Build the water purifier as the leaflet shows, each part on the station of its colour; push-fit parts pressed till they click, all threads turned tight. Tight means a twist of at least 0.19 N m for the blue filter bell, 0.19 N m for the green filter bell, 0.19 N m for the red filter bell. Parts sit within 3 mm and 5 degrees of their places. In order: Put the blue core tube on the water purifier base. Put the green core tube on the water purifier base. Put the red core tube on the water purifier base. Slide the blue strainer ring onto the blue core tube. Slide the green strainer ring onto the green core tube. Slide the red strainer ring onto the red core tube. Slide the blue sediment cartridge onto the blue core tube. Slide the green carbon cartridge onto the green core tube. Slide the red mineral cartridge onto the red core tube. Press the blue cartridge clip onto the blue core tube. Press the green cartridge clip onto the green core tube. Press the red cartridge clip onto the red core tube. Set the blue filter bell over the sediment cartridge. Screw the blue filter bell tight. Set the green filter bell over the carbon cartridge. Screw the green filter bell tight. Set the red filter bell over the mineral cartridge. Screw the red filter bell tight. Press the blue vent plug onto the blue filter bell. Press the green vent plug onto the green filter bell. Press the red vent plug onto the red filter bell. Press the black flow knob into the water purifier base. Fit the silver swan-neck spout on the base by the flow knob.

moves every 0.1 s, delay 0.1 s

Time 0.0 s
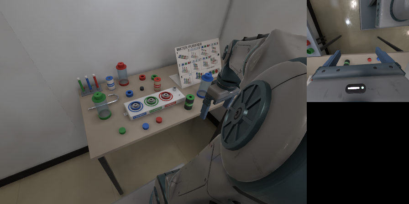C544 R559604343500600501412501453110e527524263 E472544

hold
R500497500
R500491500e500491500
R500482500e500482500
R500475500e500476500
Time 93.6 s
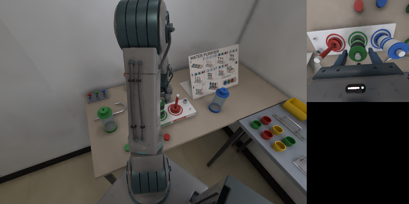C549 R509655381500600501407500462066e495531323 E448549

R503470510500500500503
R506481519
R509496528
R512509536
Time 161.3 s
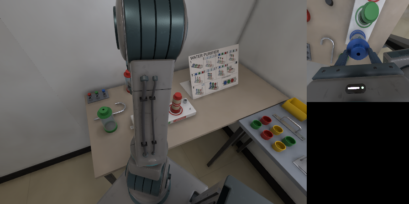C549 R483641371500600499572499430060e498524306 E448549

hold
R499500501500504500500
R499500501500521500495
R499500501501541499500
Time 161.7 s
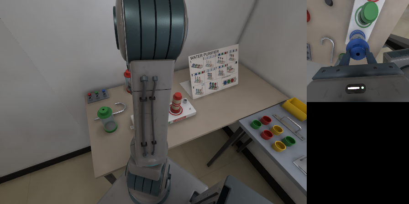C549 R483641370500600499570499429045e498524306 E448549

R499500501501553499500
R500500501500556499500
R500500500500556500500
R500500500500555499500
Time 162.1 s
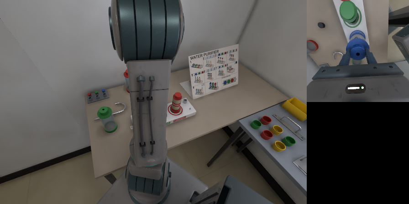C549 R483641371500600499513499401045e497524306 E448549

R500500500500555499500
R500500500500555499500
R499500500501555499500
R499500500501555499500
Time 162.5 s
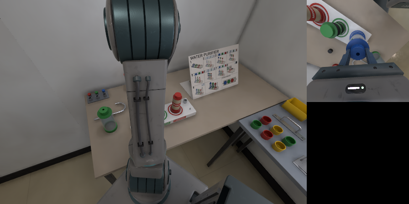C549 R483641371500600499440499420045e495524306 E448549

R499500499500555499500
R499500499500555499500e500500500
R499500499500555499500
R499500499500555498500
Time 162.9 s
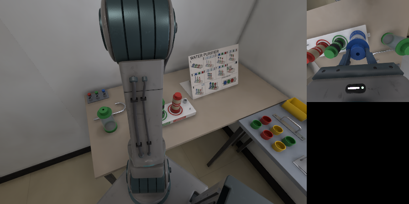C549 R483641371499600500400499495045e494524306 E448549

R499500499500555498500
R499499499500555499500
R499499499500555499500
R498499499499555499500
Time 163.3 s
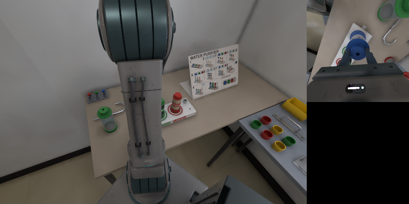C549 R483642371499600500419499559045e493524306 E448549

R498499499499555499500
R498499500499555499500
R498499500499554499500
R498499500499554499500
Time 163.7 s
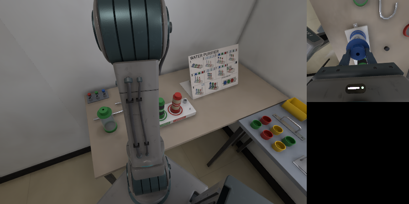C549 R484642371500600500483500599045e492524305 E448549

R498499500499555499500
R498499500500555500500
R498499500500555500500
R498499501500552500500
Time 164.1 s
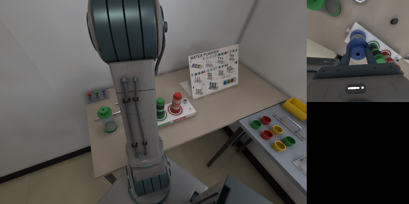C549 R484642370500600500556500583045e490524306 E448549

R498499501500535500500
hold
hold
R499499498500502500494
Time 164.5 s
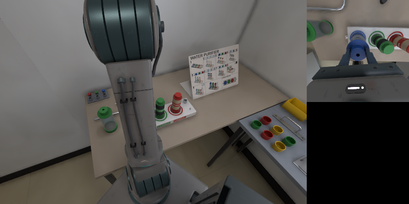C549 R483642371500600500588500547046e489524305 E448549

hold
hold
R499499498499501500515
hold
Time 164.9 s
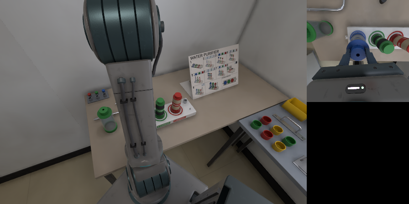C549 R483642371500600500589500547045e489524305 E448549

hold
hold
R501498501
R500486500
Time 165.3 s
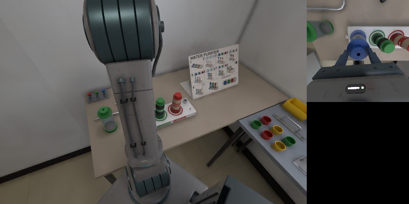C549 R483641370500600499589500546060e489524305 E448549

R499473500500499500500
R494470499501495500500
R489477498500490500500
R483488499500485500500
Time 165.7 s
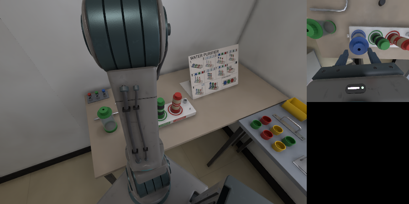C549 R482632370500600500587500550060e491523300 E448549

R482496499500482500500
R482501498500480500500
R482503498500480500500
R482504499500480500500
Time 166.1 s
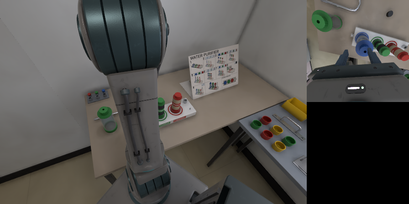C549 R474630370500600500571500570060e490522298 E448549

R483504499500480500500
R484504498500480500500
R484504498500481501500
R484504498500481501500
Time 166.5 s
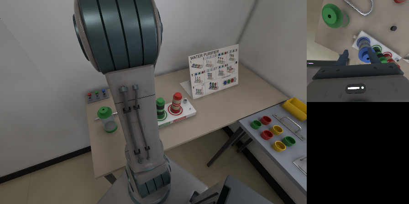C549 R468632369501600500549500587060e489523300 E448549

R485504499500480500500
R485504499500480500500
R485504498500480500500
R485504498499480500500e499502506
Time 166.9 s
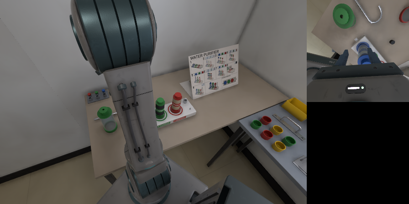C549 R461634368500600500523500597060e487523301 E448549

R485504498499480500500e499502507
R485504499500481500500
R485504499500480501500
R485504498500480501500
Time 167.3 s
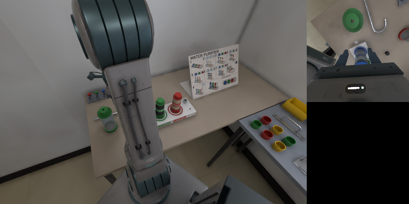C549 R454635368500600500491500600060e485524304 E448549

R485504499500480500500
R484504499500480500500
R484504498500481500500
R484504498500481500500
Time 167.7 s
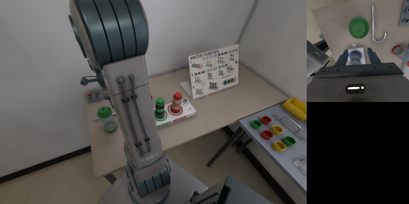C549 R449637367500600500466500594060e484525306 E448549

R484505498500480500500
R483505498500480501500
R482505498500480501500
R482505498500480500500
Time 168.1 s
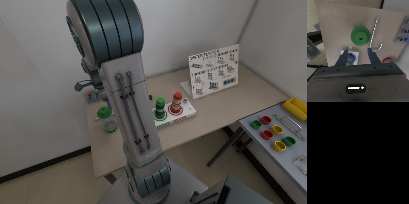C549 R441639366500600500439500579060e481526309 E448549

R482507499500481500500
R485510499500484500500
R489512499500488500500
R495509499500494500500
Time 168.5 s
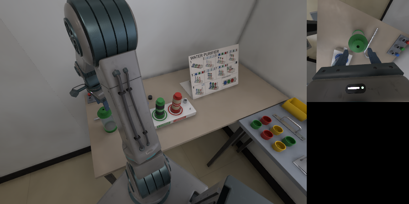C549 R435642366500600500423500564060e479527312 E448549

hold
R500500500
R500499500500500500500
hold
hold
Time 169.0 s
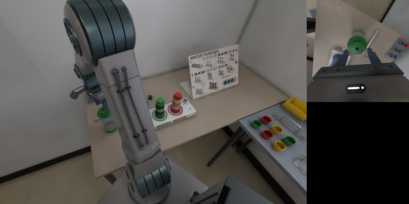C549 R434644366500600500421500561060e477528314 E448549

R500508499
R500517498
R500520498
R500517499
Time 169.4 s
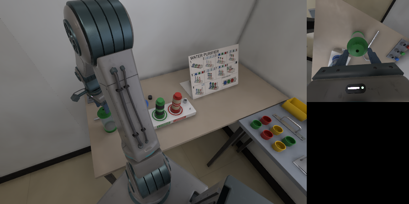C549 R434649365500600500421500562060e476530316 E448549

R501510499
hold
hold
R500499500500500500460
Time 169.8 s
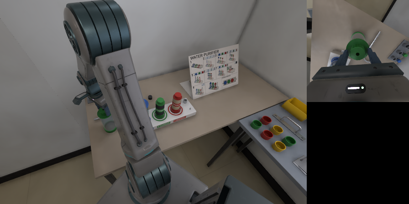C549 R434652365500600500421500562060e475530318 E448549

R500500501500500500460
R500500501500500500460
R500500500500500500490
R500497500500500500490
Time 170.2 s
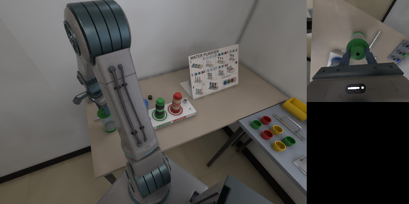C549 R434651365500600500421500562045e475530318 E448549

R500484500500500500490
R500467500
R500452500
R500444500
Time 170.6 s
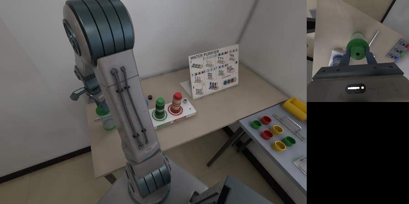C549 R434643365500600500421500561045e477528314 E448549

R500442501500497500500
R500444500500493500500
R502450501500487500500
R504456501500482500500
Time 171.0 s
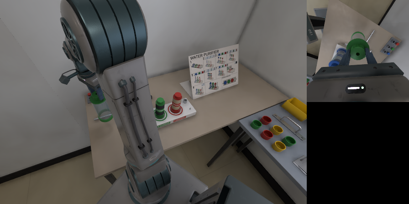C549 R434620365500600500417500556045e483524303 E448549

R508461502500480500500
R512464503500480500500
R517468504500480500500
R521472505499480500500
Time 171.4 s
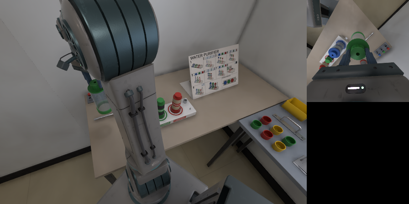C549 R438604366500600500405500531045e487522297 E448549

R524477505499480500500
R526480506500479500500
R528484506500479500500
R530488506500480500500
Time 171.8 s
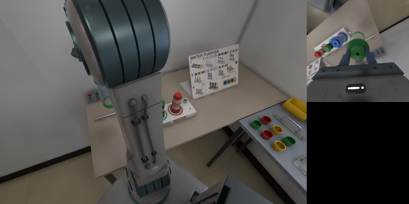C549 R448595368500600500400500502045e490521292 E448549

R530492507500480500500
R531494507500479500500
R531495507500479499500
R531496506500480499500
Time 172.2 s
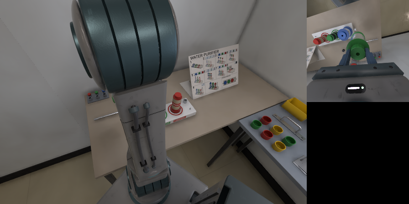C549 R461591371500600500404500473045e492521289 E448549

R531497506500480500500
R532497507500479500500
R532497507500479500500
R532496507500479500500
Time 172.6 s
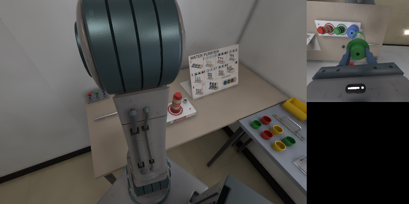C549 R474590373500600500415500447045e494521288 E448549

R532496507500480500500
R533497507500480500500
R534499507500480500500
R536500507500479500500
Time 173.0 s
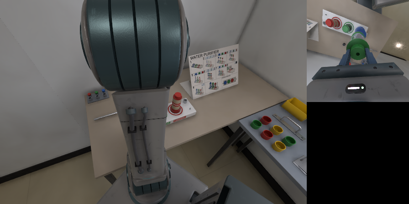C549 R487589376500600500434500425045e495521288 E448549

R536504508500479500500
R536510508500480500500
R533520507501481500500
R529530506501483500500
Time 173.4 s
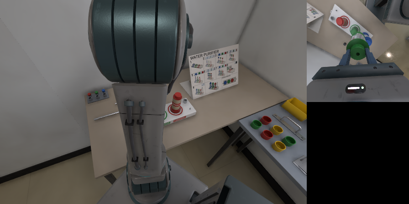C549 R502592379500600500458500409045e496521291 E448549

R520542504500490499500
R510552503500496499500
R503557501
R501557499
